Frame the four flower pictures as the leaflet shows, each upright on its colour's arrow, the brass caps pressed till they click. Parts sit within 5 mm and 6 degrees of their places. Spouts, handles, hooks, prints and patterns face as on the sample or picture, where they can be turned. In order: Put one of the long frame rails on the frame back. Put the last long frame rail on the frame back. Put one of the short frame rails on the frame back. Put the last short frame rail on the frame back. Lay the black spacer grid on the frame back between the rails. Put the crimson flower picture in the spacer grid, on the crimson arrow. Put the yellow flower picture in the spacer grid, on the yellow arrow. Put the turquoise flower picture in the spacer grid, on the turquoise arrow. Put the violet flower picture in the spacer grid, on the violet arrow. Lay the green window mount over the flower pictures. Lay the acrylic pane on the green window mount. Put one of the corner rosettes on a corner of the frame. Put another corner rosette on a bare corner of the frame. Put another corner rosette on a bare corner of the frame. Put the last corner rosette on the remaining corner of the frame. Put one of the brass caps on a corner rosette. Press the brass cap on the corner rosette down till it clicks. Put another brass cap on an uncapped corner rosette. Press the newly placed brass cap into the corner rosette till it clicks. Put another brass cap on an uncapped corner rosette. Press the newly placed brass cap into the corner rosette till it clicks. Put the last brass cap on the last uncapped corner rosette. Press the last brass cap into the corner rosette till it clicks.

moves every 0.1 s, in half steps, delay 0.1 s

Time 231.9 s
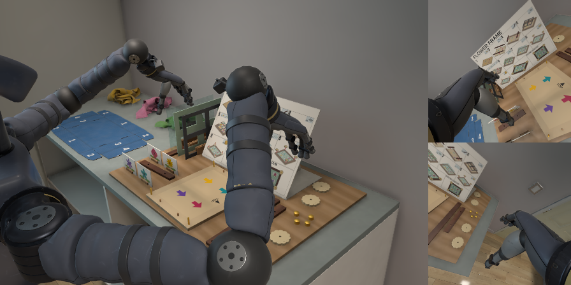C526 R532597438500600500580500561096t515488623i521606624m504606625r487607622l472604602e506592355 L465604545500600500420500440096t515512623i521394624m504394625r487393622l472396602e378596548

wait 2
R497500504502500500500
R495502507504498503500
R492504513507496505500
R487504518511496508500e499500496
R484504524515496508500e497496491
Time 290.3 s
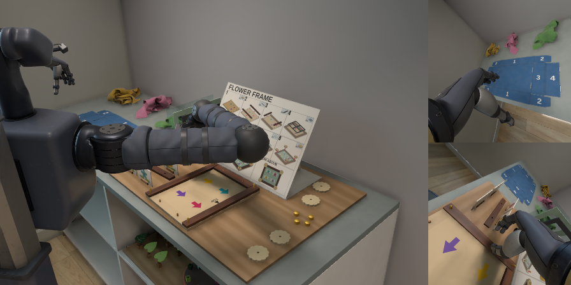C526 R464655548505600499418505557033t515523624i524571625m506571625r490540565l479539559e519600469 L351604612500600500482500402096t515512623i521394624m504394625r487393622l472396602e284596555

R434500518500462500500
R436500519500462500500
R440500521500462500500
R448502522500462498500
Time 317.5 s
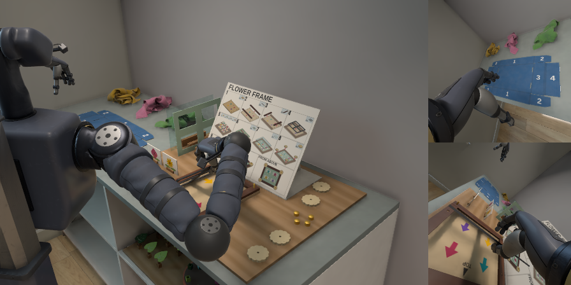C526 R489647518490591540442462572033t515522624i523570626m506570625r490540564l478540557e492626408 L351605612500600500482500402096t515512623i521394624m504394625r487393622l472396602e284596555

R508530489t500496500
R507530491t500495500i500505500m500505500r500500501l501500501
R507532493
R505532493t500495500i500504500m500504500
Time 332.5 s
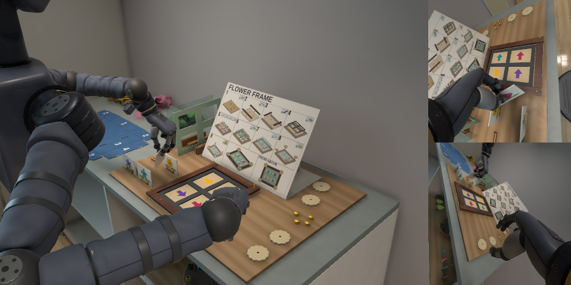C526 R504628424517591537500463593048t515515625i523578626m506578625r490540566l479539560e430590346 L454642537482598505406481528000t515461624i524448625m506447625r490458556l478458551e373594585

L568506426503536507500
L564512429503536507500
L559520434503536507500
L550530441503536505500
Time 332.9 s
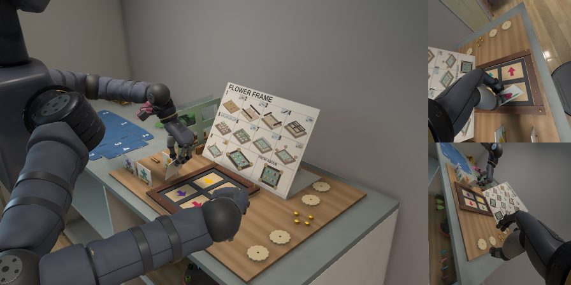C526 R504628424517591537500462593048t515515625i523578626m506578625r490540566l479539560e430590346 L468645522478597513418475551000t515461624i524448625m506447625r490458556l478458551e394596575

L543540446503536505500
L536548453503534505500
L530550460504532503500
L523540471504526501500
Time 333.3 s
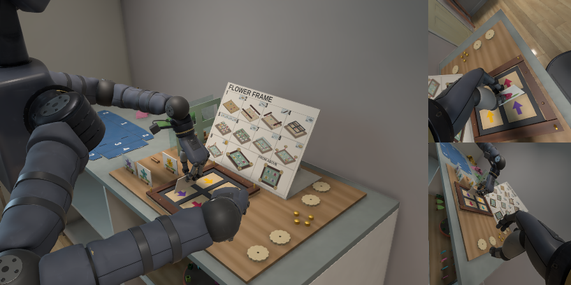C526 R504628424517591537500462593048t515515625i523578626m506578625r490540566l479539560e430590346 L476654512479596521434471569000t515461624i524448625m506447625r490458556l478458551e406599565

L513526480502516500500
L505512491502508500500
Lt503489497r500499500
L500500502
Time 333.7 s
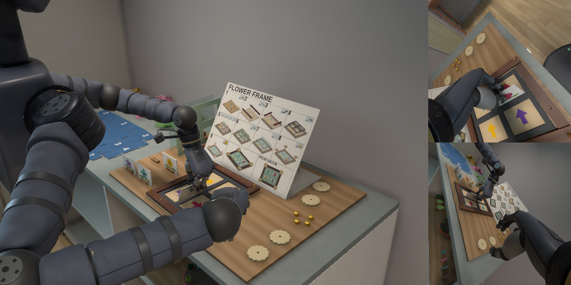C526 R504628424517591537500462593048t515515625i523578626m506578625r490540566l479539560e430590346 L478658509480595524441469574000t515461624i524448625m506447625r490458556l478458551e409600561

hold
hold
L500502500498498498500
L500504500497498493500e490500511
L498508500495496491500
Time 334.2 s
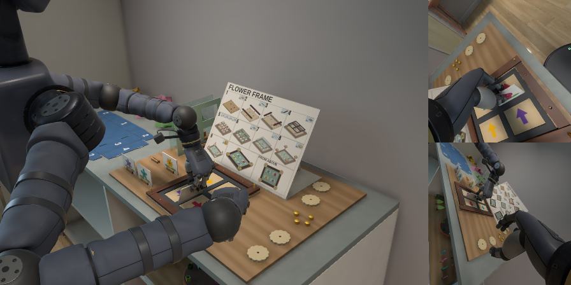C526 R504628424517591537500462593048t515515625i523578626m506578625r490540566l479539560e430591346 L478658509481596523439470574000t516461624i524448626m506447625r490457556l478458551e408600562

L498510500497496491500
L500512498503496496500
L502510498508498503500
L503508496509500507500
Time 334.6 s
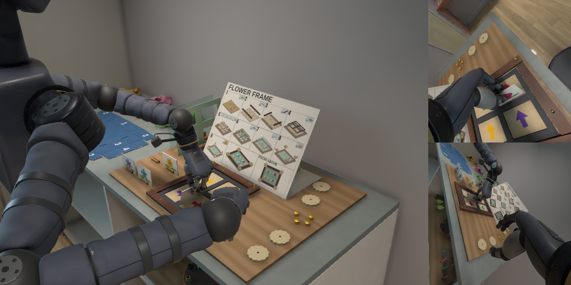C526 R504628424517591537500462593048t515515625i523578626m506578625r490540566l479539560e430591346 L478661509484596524437472572000t516461624i524448626m506447625r490457556l478458551e408601562

L503504496509500507500t501491497i499506498m500504498
Lt501496499i499502499m500502499
L500502498500500500500t500501500i500499500m500499500
L502502498496500497500t500502500i500498500m500498500
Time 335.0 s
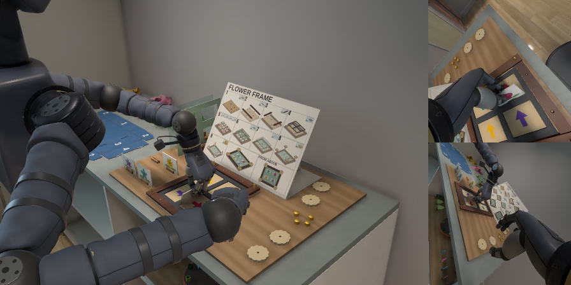C526 R504628424517591537500462593048t515515625i523578626m506578625r490540566l479539560e430591346 L478661509481594527438467571000t515462624i524448626m506447625r490457556l478458551e410600560

L503500496495500495500t501500500i500501500m499500500
L503500496495500495500t500501500i500499500m500499500
L503500496495500495500t500502500i500498500m500498500
L502504498492500497500t500511500i500488500m500489500r500501504l501502502
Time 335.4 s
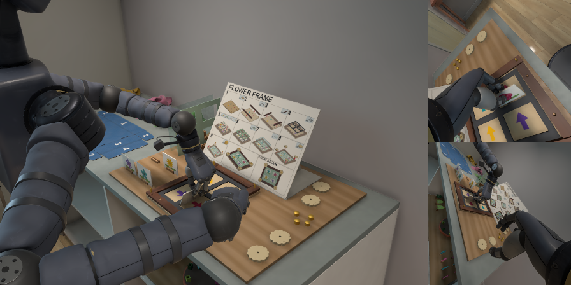C526 R504628424517591537500462593048t515515625i523578626m506578625r490540566l479539560e430591346 L479661508484596524437471572003t515463625i524446626m506445625r490457556l478458551e409601560

L500508498490502496500t500502500i500495500m500497500l500501502
L500510500490504496500t500507500i500491500m500492500r500503504l500501504
L502510500491504495500t500500499i500498500m500498500r500501505l500501503
L502510500490502496500t500509500i500490500m500490500r500501505l501503504
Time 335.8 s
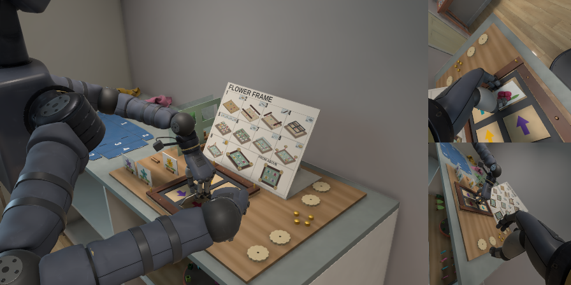C526 R504628424517591537500462593048t515515625i523578626m506578625r490540566l479539560e430591346 L480663507487597518437478575019t515470625i524437626m506437625r490460561l478459554e406604561

L500510500490502496500t500501500i500499500m500499500r500500504l501502503
L500510502492502497500t500508500i500492500m500492500l500500504
L497510504494502497500t500501500i500499500m500499500l500500502
L495510505496500497500t500509500i500491500m500491500r500500501l500500501
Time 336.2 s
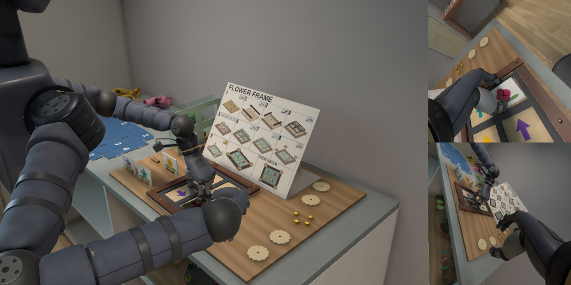C526 R504628424517591537500462593048t515515625i523578626m506578625r490540566l479539560e430591346 L480666507490599512438484577032t515477624i524430626m506429625r490460565l479461559e404606562

L495508505497500495500t500501500i500499500m500499500
L495508505497500495500t500509500i500492500m500492500
L495510505496500497500t500501500i499499500m500499500
L497508504496500497500t500509500i499491500m500491500
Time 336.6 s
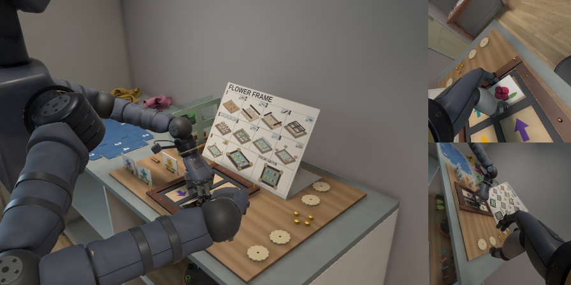C526 R504628424517591537500462593048t515515625i523578626m506578625r490540566l479539560e430591346 L479667508492599510438487577044t515483625i524424626m506424626r490460566l479461559e401608563

L500504500496500497500
L505502495
L507502491
L508500489
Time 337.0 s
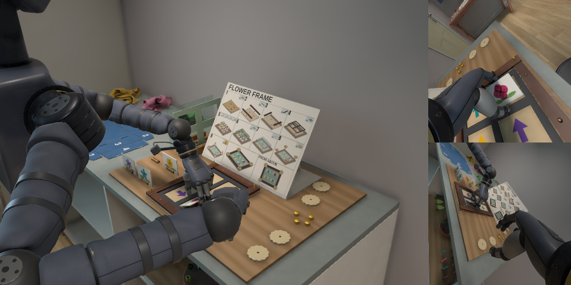C526 R504628424517591537500462593048t515515625i523578626m506578625r490540566l479539560e430591346 L480668508493599508437490577058t515489625i523417626m506417626r490460566l479461559e401609562

L508500489i501499499
L505500491
hold
hold
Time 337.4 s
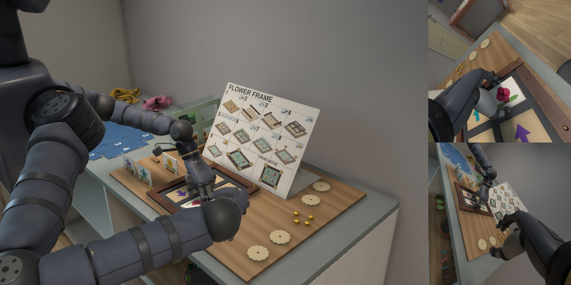C526 R504628424517591537500462593048t515515625i523578626m506578625r490540566l479539560e430591346 L481668506493599508437490577058t515490624i524417625m506417625r490460566l479461559e403609561

hold
L500488502
L502476500502500498500t500496500i500504500m500504500
L512478490509502491500i499503501m500502500r500500499
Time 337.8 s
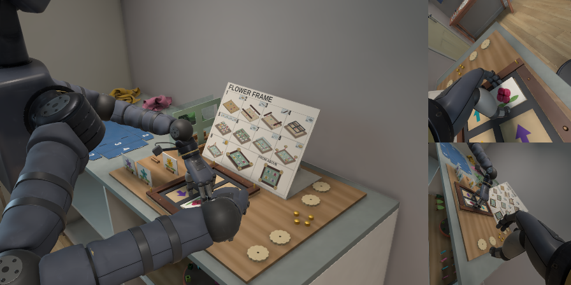C526 R504628424517591537500462593048t515515625i523578626m506578625r490540566l479539560e430591346 L481665506494599509437489577055t515488625i524418625m506419626r490460566l479461559e403608562

L521490481517504484500t500491499i499505500m500504499r500500498l500499498
L524500477519504485500t500499500i500501500m500501500r499500500l500499500
L521506483516502488500t500496500i500503500m500504500r499500500
L511514492509500493500t500502500i501500500m501500500r500500501
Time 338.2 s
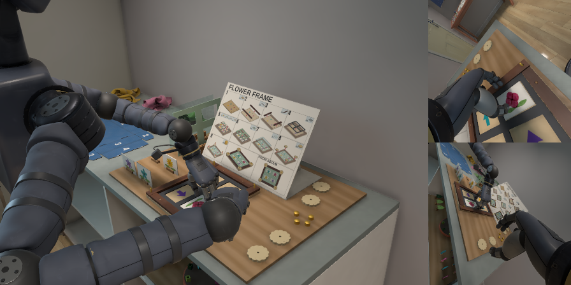C526 R504628424517591537500462593048t515515625i523578626m506578625r490540566l479539560e430591346 L486665502504598520438486577048t515484624i524421625m506421625r490460565l478460559e407607559

L502516500503500496500t500502500m500499500
L497514504i500499500e498500502
L493514505
L493514509i500497500
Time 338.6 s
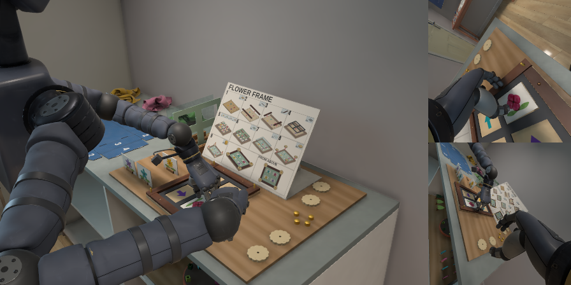C526 R504628424517591537499462593048t515515625i523578626m506578625r490540566l479539560e430590346 L486667502506598521438488577049t515485624i523422625m506420625r490460566l478460559e407607558

L492514511
L490514513i501498501
L490514513
L490514515
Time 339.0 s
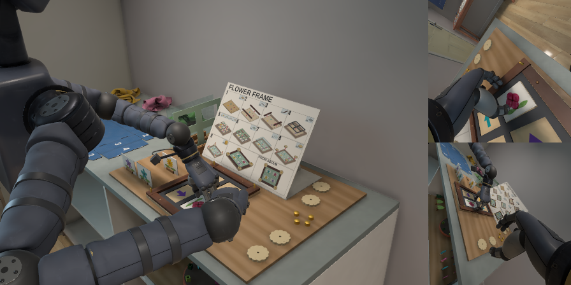C526 R504628423517591537500462593048t515515625i523578626m506578625r490540566l479539560e430591346 L485666503507598520438489577052t515486624i523418625m506420625r490460566l478460559e405607560

L490516515i501503501
L490516515
L488516514i501507500
L488516514i501509500
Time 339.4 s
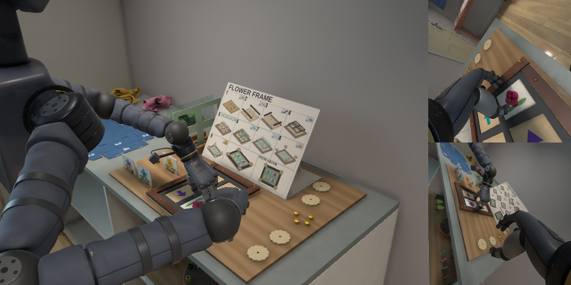C526 R504628423517591537500462593048t515515625i523578626m506578625r490540566l479539560e430591346 L484666504507598519438489577054t515486624i524414626m506420625r490460566l478460559e404607561

L488516514505500505500i501510500
L490516513i501510500
L492516511i500509499
Li499501500
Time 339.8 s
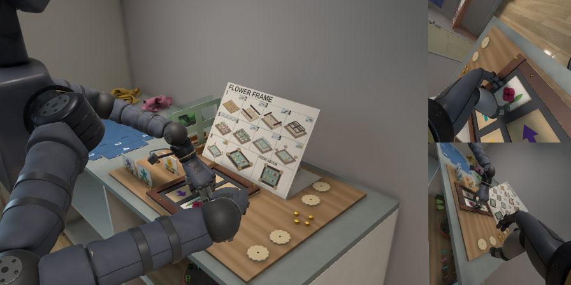C526 R504628424517591537500462593048t515515625i523578626m506578625r490540566l479539560e430591346 L483668506506598521438487577049t515486624i524424625m506420625r490460566l478460559e403607562

Li499499500
Li500498500
Li500497500
L499502504i500497500
L500496502i500497500
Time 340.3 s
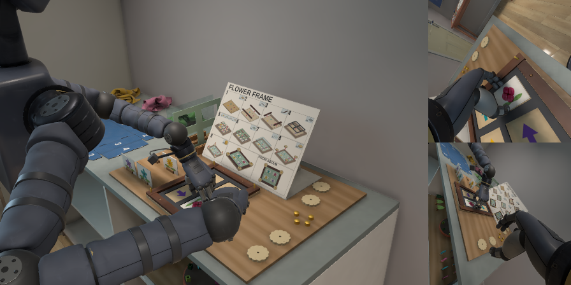C526 R504628424517591537500462593048t515515625i523578626m506578625r490540566l479539560e430591346 L483668506505598521438487577049t515486624i524423625m506420625r490460566l478460559e403607562

L500488502t500496500i500503500m500504500
L499476506500494500500t500488500i500512500m500512500
L496472514498488500500t500488500m500512500
L488476526496478499500t500489500i500510500m500511500
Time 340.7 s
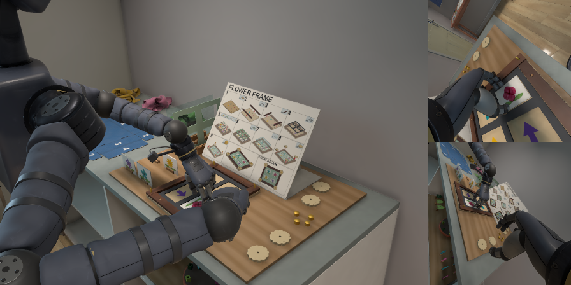C526 R504628424517591537500462593048t515515625i523578626m506578625r490540566l479539560e430591346 L483665507505598522436486575035t515478624i524430625m506428625r490460566l478460559e402606564

L479486541496468501500t500498500i500501500m500502500
L476490549496464501500t500499500i500502500m500503500
L476490549494462499500t500499500
L476490551494462499500t500494499i499504500m500504499r500500499l501500499
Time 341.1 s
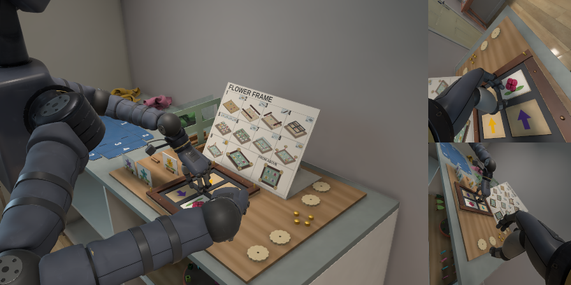C526 R504628424517591537500462593048t515515625i523578626m506578625r490540566l479539560e430591346 L478661517500598518418489556022t515473624i524435625m506435625r490460566l478460559e394607569

L474492553496462499500t500498500i500501500m500501500r500500501l501501500
L473488557496462499500t500495499i500502499m500502499r500500499
L470488562496464499500t500501500i500499500m500499500r500500501l500500501e451496527
L467486570494464499500e447492528
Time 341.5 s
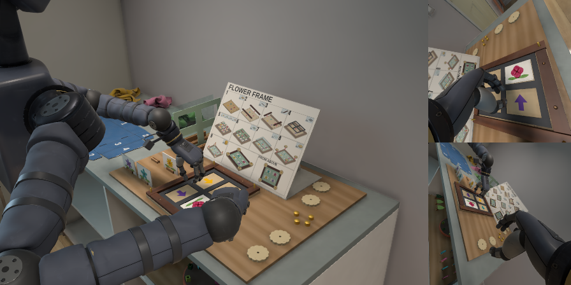C526 R504628424517591537500462593048t515515625i523578626m506578625r490540566l479539560e430591346 L473659527496599514407491535016t515468624i524438625m506438625r490460566l479461559e384607575

L462486573496462499500e441492527
L462484573496462497500
L463484571496462497500
L465488567496462497500
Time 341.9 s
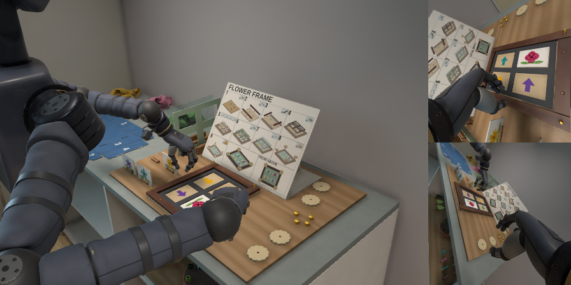C526 R504628424517591537500462593048t515515625i523578626m506578625r490540566l479539560e430590346 L465656543494599510401494508019t515470624i523436625m506436625r490460567l479461560e372606580

L470490560496464497500
L476494549496464497500
L480496539497462495500
L481498533497462495500
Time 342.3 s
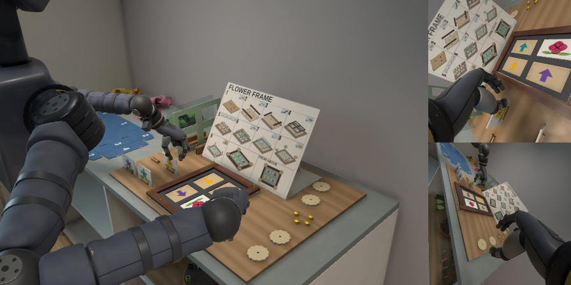C526 R504628424517591537500462593048t515515625i523578626m506578625r490540566l479539560e430590346 L459654554495600505402496481019t515470624i523436625m506436625r490460567l479461560e363607581

L483498532499462496500
L483498530499464496500
L483500530499464496500e490504498
L485500530499464496500e492502501
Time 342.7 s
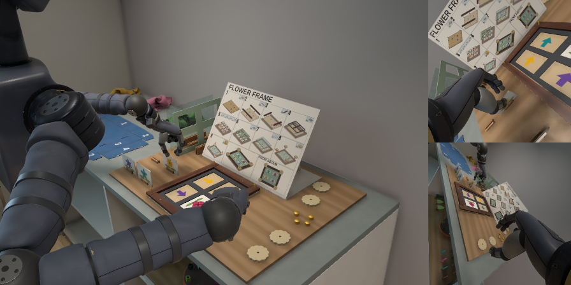C526 R504628424517591537500462593048t515515625i523578626m506578625r490540566l479539560e430590346 L455654561498600502411499455019t515470624i523436625m506436625r490460567l479461560e359608581

L486498526499466496500
L489498519498476498500
L494500511500484498500
L497500506
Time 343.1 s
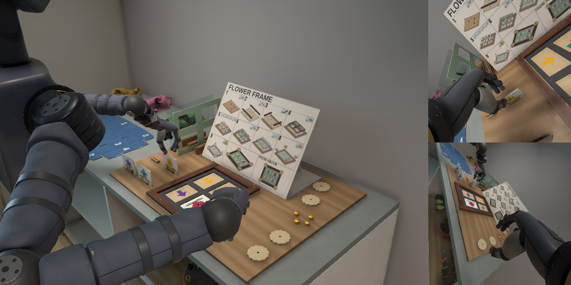C526 R504628424517591537500462593048t515515625i523578626m506578625r490540566l479539560e430591346 L453653566500600500423500437019t515470624i523436625m506436625r490460567l479461560e358609580

L500500502500498500500
hold
L500500500
L500502500
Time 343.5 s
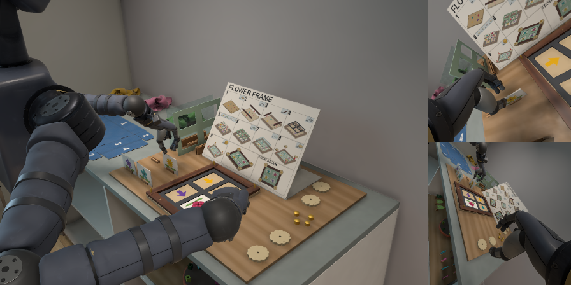C526 R504628424517591537500462593048t515515625i523578626m506578625r490540566l479539560e430591346 L453653566500600500424500435019t515470624i523436625m506436625r490460567l479461560e358609580

L500514500498500502500
L500526500495500505500
L500530500
L498526500
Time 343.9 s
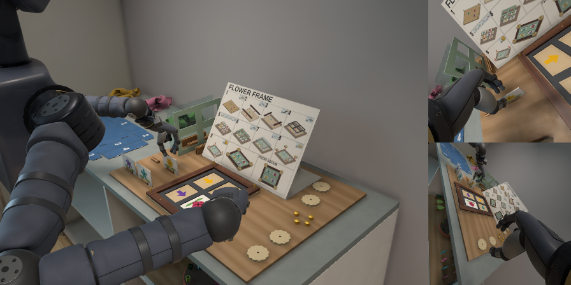C526 R504628424517591537500462593048t515515625i523578626m506578625r490540566l479539560e430591346 L453658566498600498424497435019t515470624i523436625m506436625r490460567l479461560e359610579

L498524500
L500520500
L500516498
L500510500
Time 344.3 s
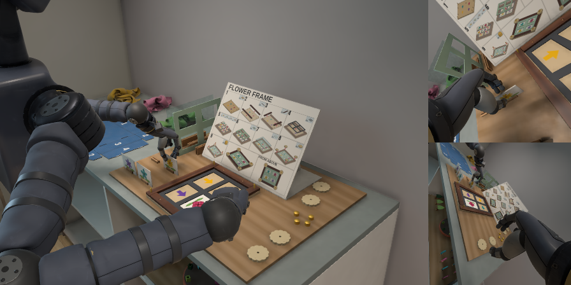C526 R504628424517591537500462593048t515515625i523578626m506578625r490540566l479539560e430591346 L453662566498600498424497435019t515470624i523436625m506436625r490460567l479461560e358612578

hold
hold
L500500500t500497500i500504500m500503500
Lt500496500m500504500
Li500505500m500504500
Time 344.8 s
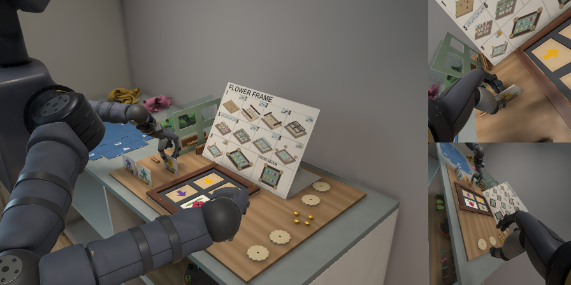C526 R504628424517591537500462593048t515515625i523578626m506578625r490540566l479539560e430591346 L453663566498600498424497435014t515468624i523439625m506439625r490460567l479461560e358612578

Lt500497500i500505500m500504500
Lt500497500i500505500m500504500
Lt500497500i500505500m500504500
Lt500497500i500505500m500504500
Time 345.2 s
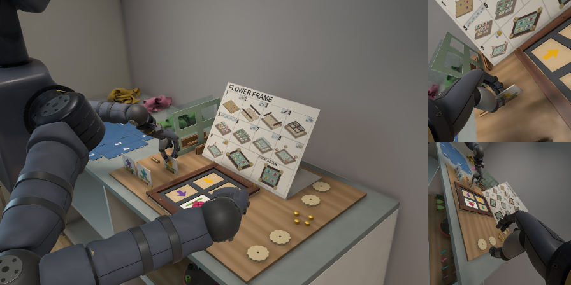C526 R504628424517591537500462593048t515515625i523578626m506578625r490540566l479539560e430591346 L453663566498600498424497435005t515464624i524445626m506444625r490460567l479461560e358612578

Lt500496500i500505500m500504500
Lm500504500
Lt500499500i500502499m500500499r500500499
Lt500494498i499503498m500501499r500500498l500500498
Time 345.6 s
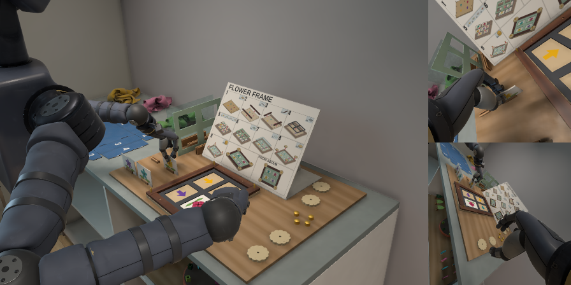C526 R504628424517591537500462593048t515515625i523578626m506578625r490540566l479539560e430591346 L453663566498600498424497435000t515463625i524448626m506447625r490460567l479461560e358612578

Lt501489496i498505498m500503498r500500497
Lm500504498r500500497l501500497
Li498507498m500505498r500500497
Lr500500497l501499498
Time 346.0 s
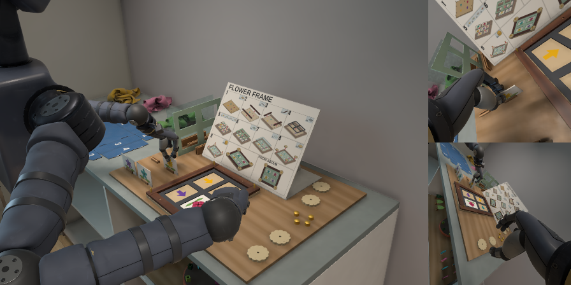C526 R504628424517591537500462593048t515515625i523578626m506578625r490540566l479539560e430591346 L453663566498600498424497435000t515461624i523448626m506447625r490460563l479461557e358612578

L500492500t501490497i499507497r500500497l500500498
L500482500r500500497l500500498
L500470500
L500460498500504500500r500499497l500499498
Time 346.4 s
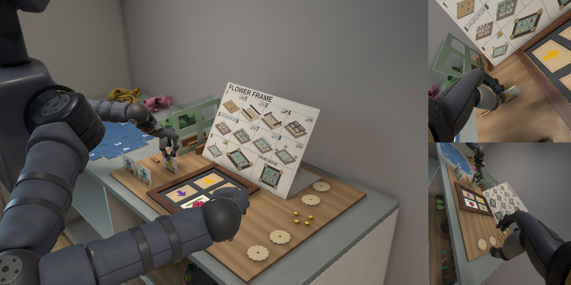C526 R504628424517591537500462593048t515515625i523578626m506578625r490540566l479539560e430591346 L453660566498600498424497435000t515462624i524449625m507448625r490460560l479460554e358611579

L507448493500514502500
L514442488497522504500e517466519
L521444483495530505500r499499499l500499498
L525450482495536505500
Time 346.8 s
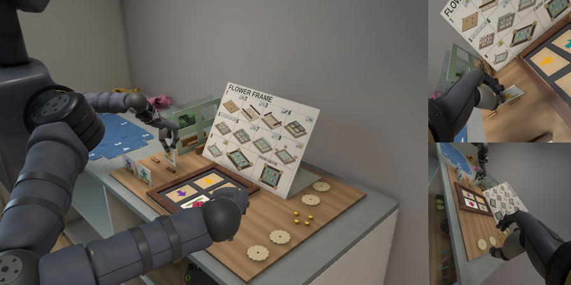C526 R504628424517591537500462593048t515515625i523578626m506578625r490540566l479539560e430591346 L455649564496600498417495444000t515462624i524449625m507448625r490459557l479459552e361605582

L527468480497538506500
L527486480497538506500i498505498r500499499
L525500480497538508500
L527506480497538506500
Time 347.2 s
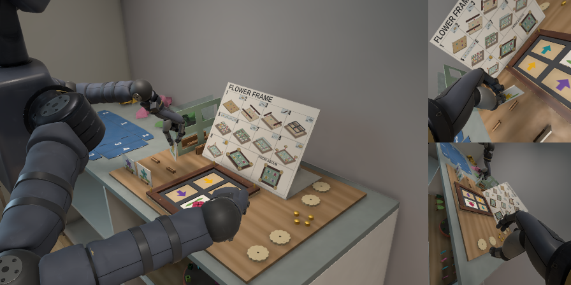C526 R504628424517591537500462593048t515515625i523578626m506578625r490540566l479539560e430591346 L460644560491600497405490469000t515461624i523448625m507448625r490458556l478459551e367602583

L527510480499538506500
L528510478499538506500
L526510478499538506500
L526508478501538506500
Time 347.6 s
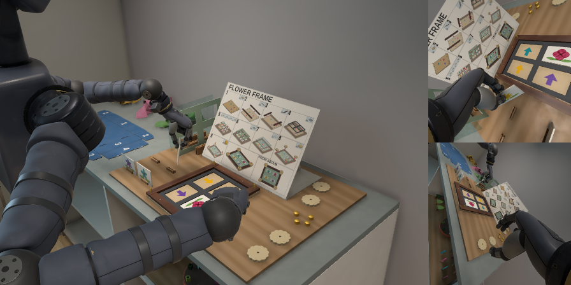C526 R504628424517591537500462593048t515515625i523578626m506578625r490540566l479539560e430591346 L466646555484599500401484501000t515461624i523448625m507448625r490458556l478459551e374601582

L526510478501538506500
L528510478501538506500
L527510480501538506500
L526508478501538506500
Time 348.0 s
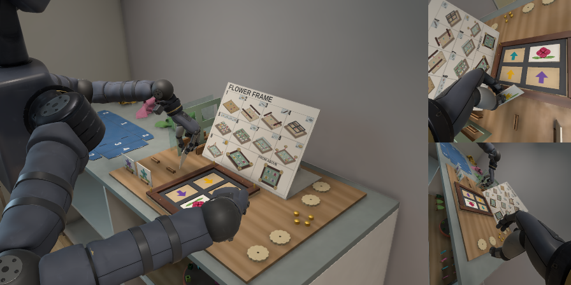C526 R504628424517591537500462593048t515515625i523578626m506578625r490540566l479539560e430591346 L472648551480598506406479528000t515461624i523448625m507448625r490458556l478459551e383600579

L526508478503538507500
L526510478503538507500
L526510478503538507500
L528510478503538505500
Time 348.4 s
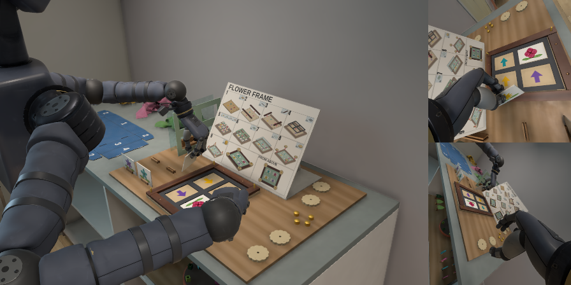C526 R504628424517591537500462593048t515515625i523578626m506578625r490540566l479539560e430591346 L477650546478597514419474552000t515461624i523448625m507448625r490458556l478459551e393599574

L529516482505538505500
L530526486505536505500
L533534493504532503500
L530536501504524503500
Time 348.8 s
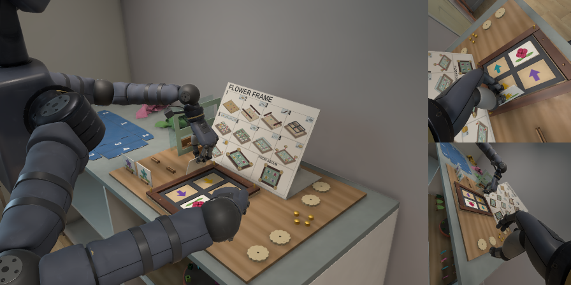C526 R504628424517591537500462593048t515515625i523578626m506578625r490540566l479539560e430591346 L483654543479595522434470569000t515461624i523448625m507448625r490458556l478459551e404599567

L518524503502514500500
hold
hold
hold
